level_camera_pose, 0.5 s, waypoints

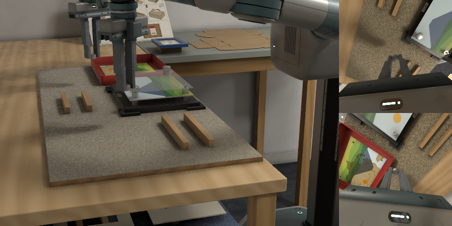R -252 336 1651, 0 100 -1, -76 0 -65, 24. L -113 334 1256, -1 100 -1, 63 1 78, 24. Base. Camera 452, 0 31 95, 100 1 0
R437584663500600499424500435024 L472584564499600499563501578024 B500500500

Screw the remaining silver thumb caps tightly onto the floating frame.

R448584654500600500495500400018 L488584581500600500467500594018
